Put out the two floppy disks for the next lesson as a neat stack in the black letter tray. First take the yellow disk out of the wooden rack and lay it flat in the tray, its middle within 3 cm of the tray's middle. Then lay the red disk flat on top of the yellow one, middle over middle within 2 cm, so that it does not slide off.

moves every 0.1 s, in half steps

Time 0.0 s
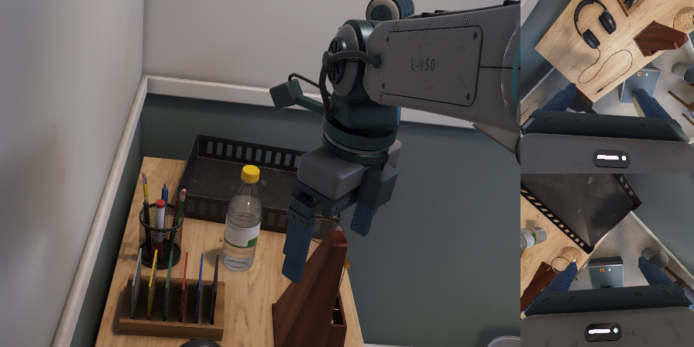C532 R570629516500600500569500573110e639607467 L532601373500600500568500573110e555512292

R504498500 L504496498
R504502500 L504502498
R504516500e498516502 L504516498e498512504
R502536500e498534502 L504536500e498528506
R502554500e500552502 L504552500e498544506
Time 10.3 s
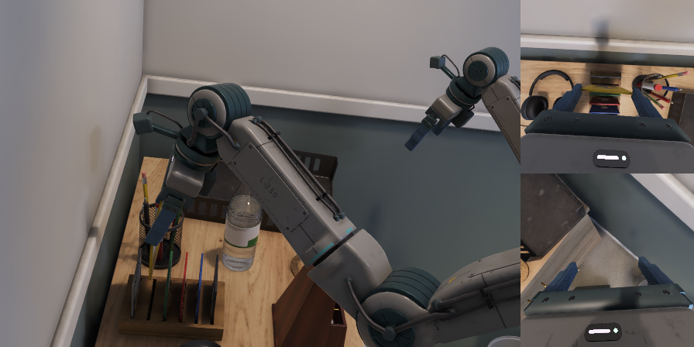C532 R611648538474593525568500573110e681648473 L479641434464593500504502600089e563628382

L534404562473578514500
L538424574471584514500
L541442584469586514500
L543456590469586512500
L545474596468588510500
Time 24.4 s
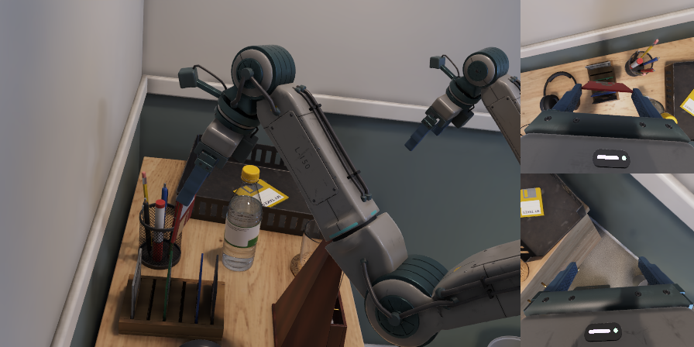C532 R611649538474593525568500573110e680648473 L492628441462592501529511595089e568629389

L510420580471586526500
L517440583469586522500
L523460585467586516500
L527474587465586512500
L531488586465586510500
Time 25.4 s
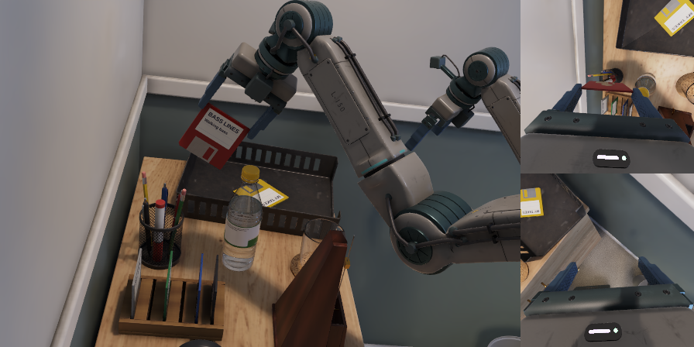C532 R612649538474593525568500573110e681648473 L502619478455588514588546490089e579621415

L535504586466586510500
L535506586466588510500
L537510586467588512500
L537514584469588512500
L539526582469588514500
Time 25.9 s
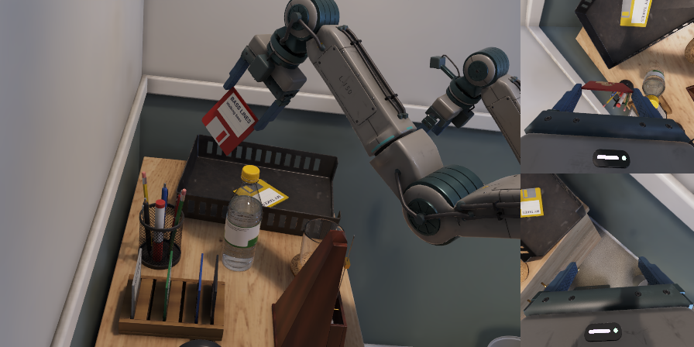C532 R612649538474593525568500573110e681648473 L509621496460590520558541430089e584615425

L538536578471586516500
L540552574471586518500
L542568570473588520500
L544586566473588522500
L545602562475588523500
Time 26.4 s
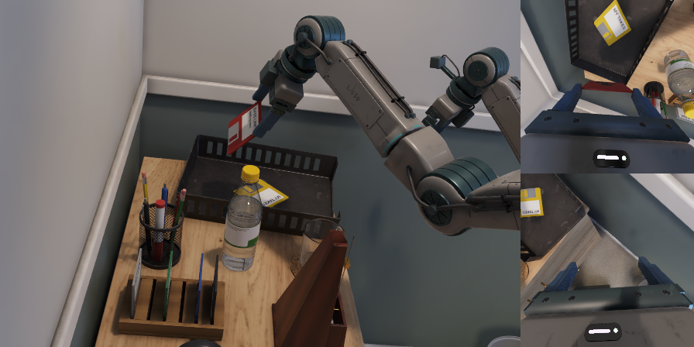C532 R612649538474593525568500573110e681648473 L517635512463589525499527404089e590613429

L547616557475586525500
L547624555477586527500
L545622550477580527500
L539610544481572525500
L532586532485556519500
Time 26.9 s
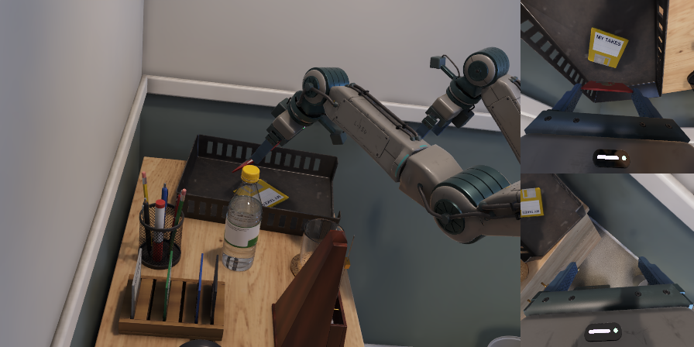C532 R612649538474593525568500573110e681648473 L526660524463587532442506419089e597617430

L523560523491540515500
L515532511494522508500
L506514504498510504500
hold
hold
L500496496
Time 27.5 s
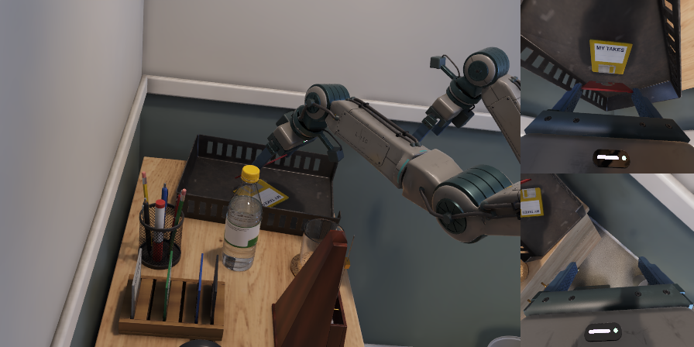C532 R612649538474593524568500573110e681648473 L529666526464587534431500427089e598617430

hold
L502504496
L502516496
L502532496
L500542494
L504544492
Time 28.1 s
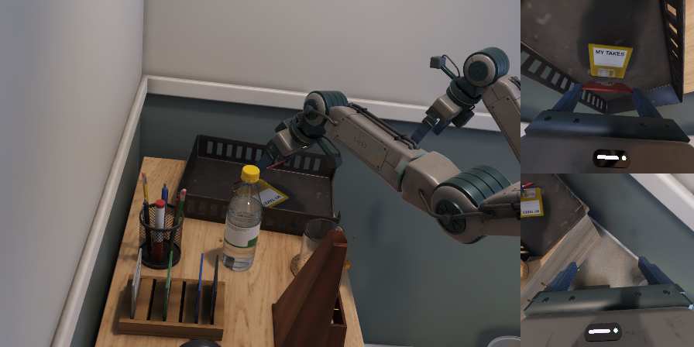C532 R612649538474593525568500573110e681648473 L529671526463587534431500427089e597617430

L509538487
L515532483
L517530481
L517532483
L515534485
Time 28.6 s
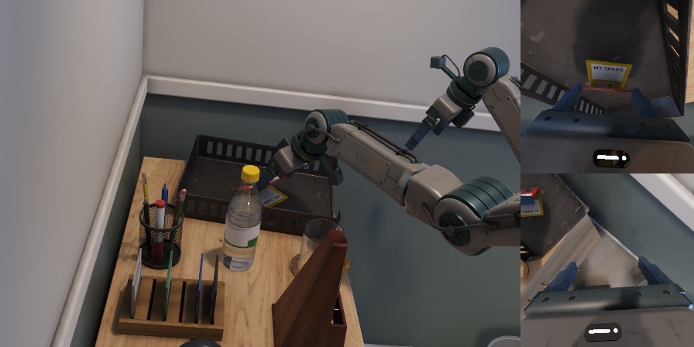C532 R612648538474593525568500573110e681648473 L531679523463586534431500427090e599621428

L513534487
L511536487500502498500
L507534490
L506532492
L506526494500500500520
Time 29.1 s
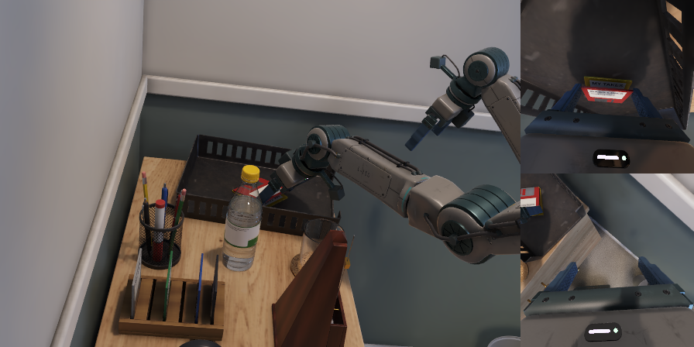C532 R612649538474593524568500573110e681648473 L533686521464586535431500428090e600623426

hold
hold
hold
hold
hold
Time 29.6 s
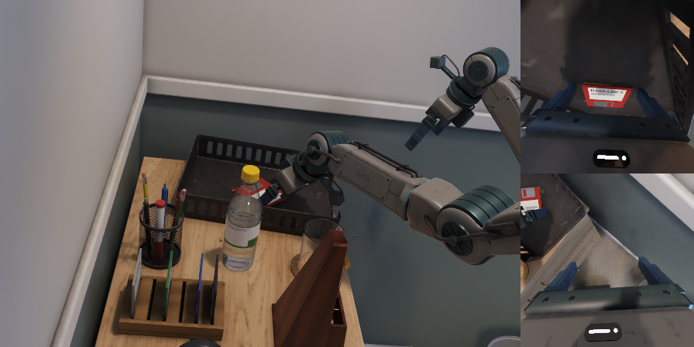C532 R612649538474593524568500573110e681648473 L533689521463586535431500428109e600623426

hold
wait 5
L500496494
hold
L500496494
hold
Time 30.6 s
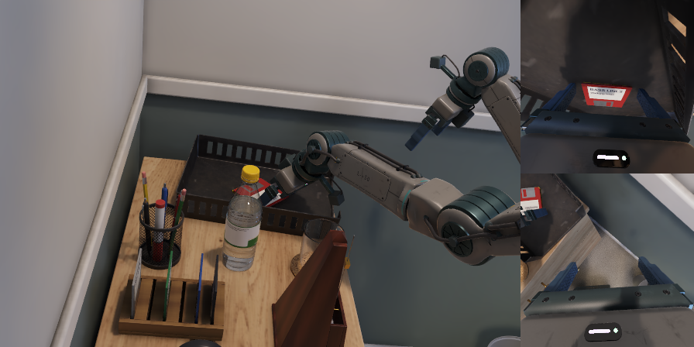C532 R612649538474593525568500573110e681648473 L533688521464586535431500428110e600623426

hold
L500480498500500498500
L498458498
L496424498500498498500
L492396498502496498500
L490378497504494498500
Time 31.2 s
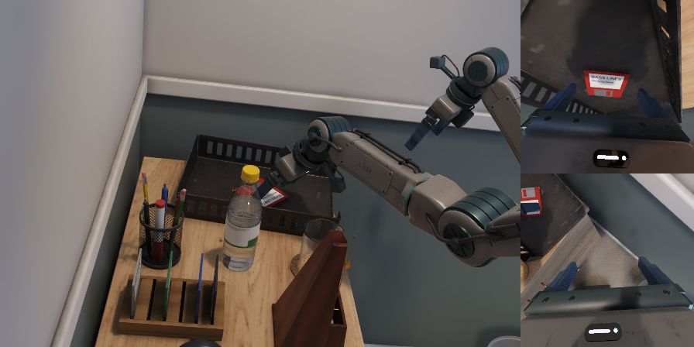C532 R612649538474593524568500573110e681648473 L532681521464587534431501427110e601624426

L486376495504492498500
L488396493502492498500
L490422495502494498500
L494454496
hold
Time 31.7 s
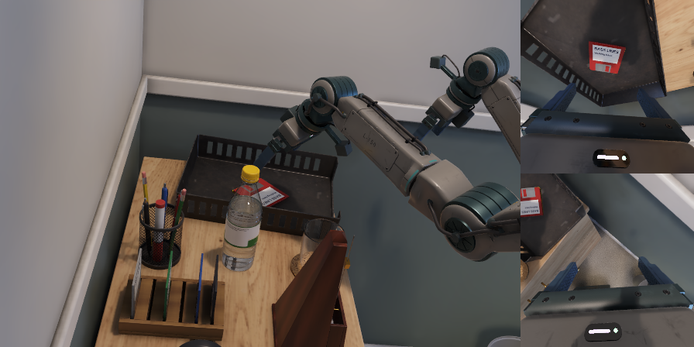C532 R612649538474593524568500573110e681648473 L530659520464587535435503424110e601622428

hold
L500496496
hold
hold
hold
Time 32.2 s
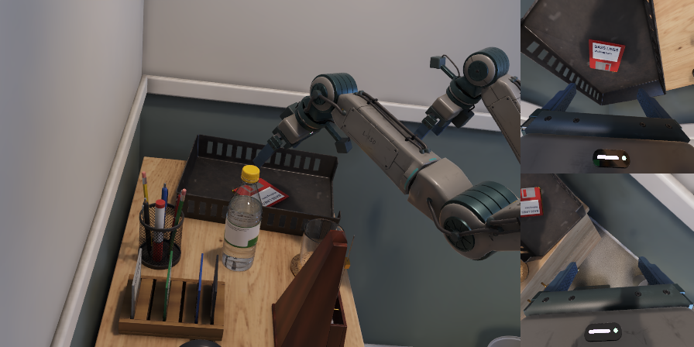C532 R612649538474593525568500573110e681648473 L530658520464587535435503424110e601622428

hold
hold
hold
hold
hold
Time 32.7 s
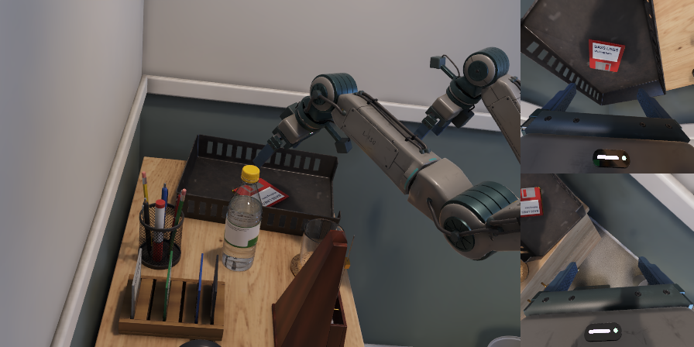C532 R612649538474593524568500573110e681648473 L530658520464587534435503424110e601622428

done
